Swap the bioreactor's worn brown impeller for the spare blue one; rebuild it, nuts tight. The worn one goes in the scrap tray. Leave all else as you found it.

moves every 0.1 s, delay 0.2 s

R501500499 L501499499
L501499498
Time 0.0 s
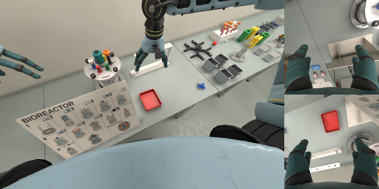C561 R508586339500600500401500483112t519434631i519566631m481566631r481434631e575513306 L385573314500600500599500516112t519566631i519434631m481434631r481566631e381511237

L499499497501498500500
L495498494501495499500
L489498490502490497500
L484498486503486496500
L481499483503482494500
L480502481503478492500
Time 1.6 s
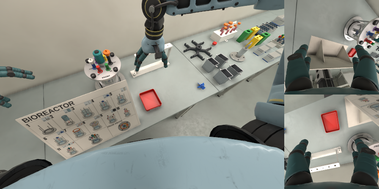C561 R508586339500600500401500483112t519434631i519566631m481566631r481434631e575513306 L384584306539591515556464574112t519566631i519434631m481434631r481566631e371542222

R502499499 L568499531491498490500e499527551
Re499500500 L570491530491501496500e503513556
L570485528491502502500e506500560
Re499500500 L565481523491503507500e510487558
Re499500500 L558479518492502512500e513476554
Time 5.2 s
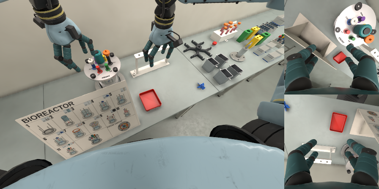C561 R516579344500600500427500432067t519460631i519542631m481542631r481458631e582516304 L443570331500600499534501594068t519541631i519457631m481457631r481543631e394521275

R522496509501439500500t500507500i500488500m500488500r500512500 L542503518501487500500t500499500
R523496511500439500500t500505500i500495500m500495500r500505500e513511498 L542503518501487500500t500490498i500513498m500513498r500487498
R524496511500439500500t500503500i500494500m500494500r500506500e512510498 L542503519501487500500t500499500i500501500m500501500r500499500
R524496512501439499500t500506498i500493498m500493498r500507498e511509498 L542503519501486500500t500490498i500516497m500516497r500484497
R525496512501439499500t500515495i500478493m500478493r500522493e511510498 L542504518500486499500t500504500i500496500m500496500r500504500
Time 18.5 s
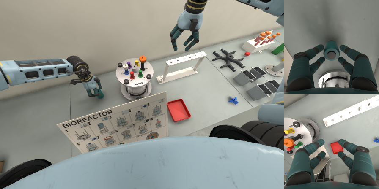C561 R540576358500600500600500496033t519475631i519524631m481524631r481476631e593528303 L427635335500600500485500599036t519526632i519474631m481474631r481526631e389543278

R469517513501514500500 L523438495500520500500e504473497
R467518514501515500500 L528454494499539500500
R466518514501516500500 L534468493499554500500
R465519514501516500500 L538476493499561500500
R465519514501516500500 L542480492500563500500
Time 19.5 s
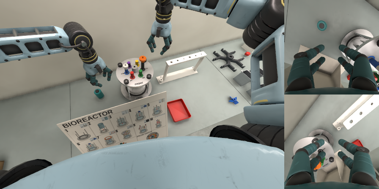C561 R516589369500600500591500458033t519475631i519524631m481524631r481476631e569532315 L451604331499600500581500559034t519525631i519475631m481475631r481525631e396531282

R472517511501513500500 L548485491500564499500
R478516509501510500500 L546486491500561500500
R486514505 L537493493500549500500
R493511502 L527500494500535500500
L515504497500520499500
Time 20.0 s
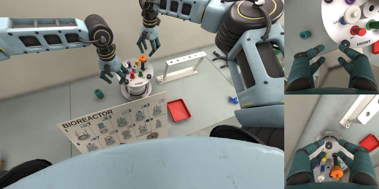C561 R505596374501600500582499442033t519475631i519524631m481524631r481476631e556536318 L470598328500600500597500478034t519525631i519475631m481475631r481525631e407530289

R500503499500501501500 L507503498
hold
hold
hold
hold
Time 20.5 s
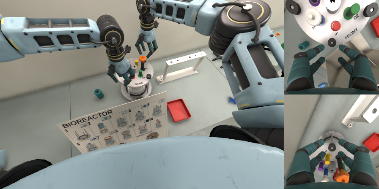C561 R503599375500600500581500441033t519475631i519524631m481524631r481476631e555537318 L475599327500600500589500455034t519525631i519475631m481475631r481525631e409531290

hold
hold
R501500498 L501500499
hold
hold
R501499499
L500499499
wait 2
R500506498 L500506499
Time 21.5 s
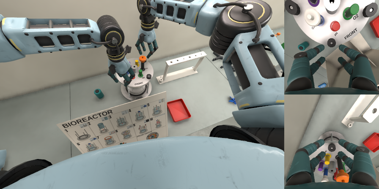C561 R504599375500600500581500441033t519475631i519524631m481524631r481476631e556537318 L475599327500600500589500455034t519525631i519475631m481475631r481525631e409531290

R500512497501500499500 L500513499
R500518497 L500518498
R500520498 L499520499
R500518498 L500518498
R500515498 L500515499
L500510498
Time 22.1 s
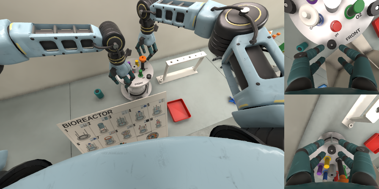C561 R504604374501600500581500441033t519475631i519524631m481524631r481476631e555540318 L475604327500600500589500455034t519525631i519475631m481475631r481525631e409534291

R501505498
hold
L500500499
hold
hold
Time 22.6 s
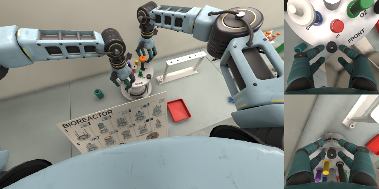C561 R504608374501600500581500441033t519475631i519524631m481524631r481476631e556541318 L475608327500600500589500455034t519525631i519475631m481475631r481525631e409535291

Rt500503499i500496499m500496499r500504499 Lt500496499i500505499m500505499r500495499
R500499500t500510497i500486496m500486496r500514496 L500499499500499500500t500489497i500516496m500516496r500484496
R505499507t500505499i500494499m500494499r500506499 Lt500495498i500508498m500508498r500493498
R511499512t500499501i500502501m500502501r500498501 L501499500t500502501i500498501m500498501r500502501
R515499510m500504502r500495502 L504499508i500495501
R514500500 L509499515t500503501i500495501m500493502
R502500480500500500500m500502501r500498501 L513500512i500498501r500503501
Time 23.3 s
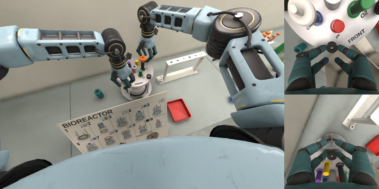C561 R505608377500600500581500441023t519479631i519519630m481521630r481480630e555542319 L475608327500600500590500456026t519522630i519479630m481482630r481518630e410535292

R488499466t500499500e513489498 L513500501t499500500e513498505
R473498476e491495499 L505499479t500499500
R467499494r500505499e467504500 L492499463501501500500i500501500
R482498519r500506498 L476498471
R505499532r500502499 L467499490
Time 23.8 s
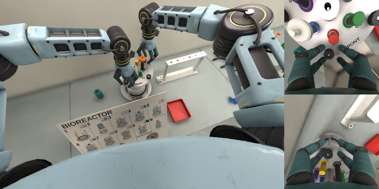C561 R503608371500600501580500441029t519477631i519522631m481523632r481474632e556539318 L478608328500600500590500456033t519523631i519474632m481477631r481522631e411534292

R526499520 L480499519i500507498
R536500502m500491498 L501500536i500502499
R520502478m500490498 L524501528
R497501465m500496499 L534500509
R474500477m500499500 L521500480t500493499
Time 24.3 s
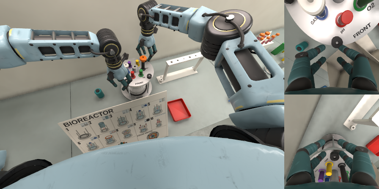C561 R507607378501600500581500441030t519477631i519522631m481525632r481477631e557541319 L473607330501600500589499455036t518530632i519477631m481477631r481523631e410535293

R465499494m500501500 L499499461t500498500
R481497517r500508499 L475498468
R504497530r500503500 L465499488
R527499520r500501500 L479499518i500507499
R536500503m500492499 L502500537i500503500
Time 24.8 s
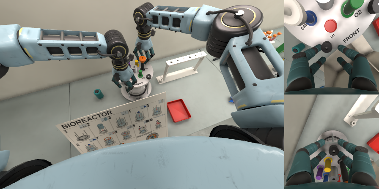C561 R500607374501600500581499441030t519477631i519522631m481527632r481477631e551542318 L475607323500600501589500455033t519523631i519473632m481477631r481523631e407534290

R520502479m500490498 L525501529i500501500
R497501465m500496499 L534499510t501496499e531499514
R474499477m500499500 L521500480t501493498
R465499494 L498499461t500498499
R481497517r500507499 L475498468
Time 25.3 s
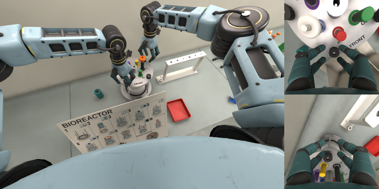C561 R505608372500600501580500440030t519477631i519522631m481522631r481470632e558539317 L477608330500600499589500455030t519524631i519477631m481477631r481523631e412535292

R504498530r500503500 L466499488t500501500
R526499520r500501500 L480499518i500507499
R536500503 L502500537i500502500
R520502480500500501500m500490498 L524501530i500501500
R497501465m500496499e525485498 L534500509t501495500
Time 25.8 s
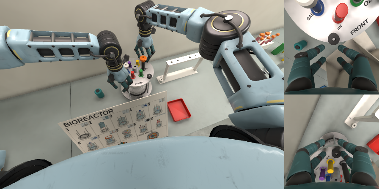C561 R504607379501600500581499441030t519477631i519522631m481528632r481477631e554542320 L472607327501600500589500455031t519524631i519477631m481477631r481523631e408535292

R474499476m500499500e494493499 L521500480t500493499
R465499494 L498498461t500498500
R481497517r500507499 L475497468
R504498531r500503499 L465499488e474497486
R526499520r500501500 L480499518i500507498
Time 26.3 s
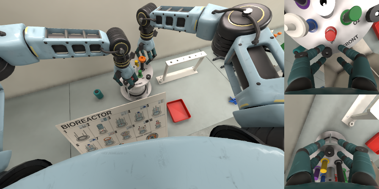C561 R500607371500600500580500441030t519477631i519522631m481523631r481476631e552540317 L477607325500600500589500455037t519523631i519470632m481477631r481523631e409534290

R536500503m500492498 L502500537i500502499
R520502479m500490498 L524501530
R498501464m500496499 L534500509
R481499471m500499500 L520500480t501493499
R475499482 L500498460t500498500
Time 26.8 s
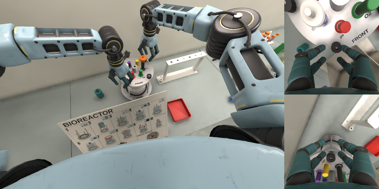C561 R507607375500600500580500441030t519477631i519523631m481523631r481475632e559540318 L475607331500600499589500455033t518526632i519477631m481477631r481523631e412535293

R481497492r500508498 L483497465
L478499479
Rr500501500 L484500494i500508499
Li500503500
hold
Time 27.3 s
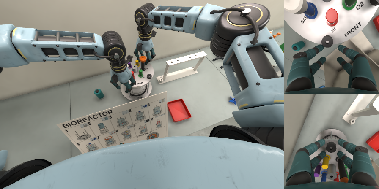C561 R501607370500600500580500441030t519477631i519523631m481523631r481477631e557539319 L474607322500600501589500455031t518523631i519475631m481477631r481523631e407534290

hold
L499499498
hold
hold
hold
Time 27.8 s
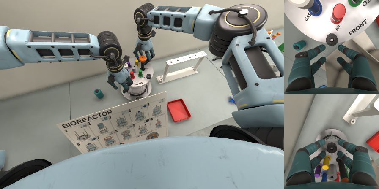C561 R500607370500600500581500441030t519477631i519523631m481523631r481477631e556539318 L473607323500600500589500455029t518523631i519477631m481477631r481523631e406534289

R496500503
R494499508
R501499522 L495499501
R514499533 L492499506
R528500522 L497499523
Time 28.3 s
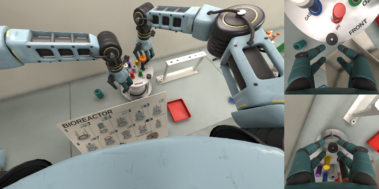C561 R499607372500600500581500441030t519477631i519523631m481523631r481477631e553541318 L473607323500600500589500455029t518523631i519477631m481477631r481523631e406534289

R534500503 L508500536
R518501478m500492499 L524501528
R496500464m500497499 L533500509t501495499e529499513
R474499476m500499500 L521500481t501493498
R465499494 L499499462t500498499
